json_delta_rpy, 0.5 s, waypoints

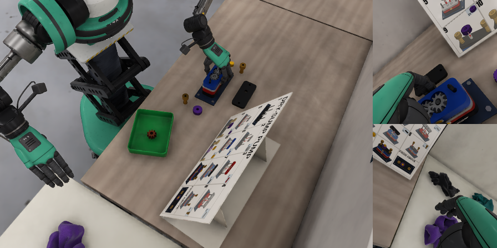R 462 -480 207, 0 0 -100, 100 0 0, 96, tips 15 -12 123, 21 106 124, 4 106 125, -13 107 122, -28 104 102. L 524 146 61, 1 0 -100, -98 -20 -1, 48, tips 14 -16 124, 23 -79 125, 6 -79 125, -10 -43 56, -22 -42 51. Base. Camera 953 -508 997, -34 39 -86, 74 67 1

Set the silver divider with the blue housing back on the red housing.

{"right": {"position": {"x": -0.4, "y": -0.2, "z": 0.4}, "thumb": {"thumb_x": -0.1, "thumb_y": 0.1, "thumb_z": 0.0}}, "left": {"position": {"x": -0.7, "y": -0.3, "z": 5.7}, "rotation": {"roll": 0.0, "pitch": -0.1, "yaw": -0.2}, "grip": 0.52, "thumb": {"thumb_x": 0.0, "thumb_y": 1.0, "thumb_z": 0.0}, "index": {"index_x": 0.0, "index_y": -1.0, "index_z": 0.0}, "middle": {"middle_x": 0.0, "middle_y": -1.0, "middle_z": 0.0}, "ring": {"ring_x": -0.3, "ring_y": 0.6, "ring_z": 0.6}, "little": {"little_x": 0.7, "little_y": 0.8, "little_z": 0.7}}}
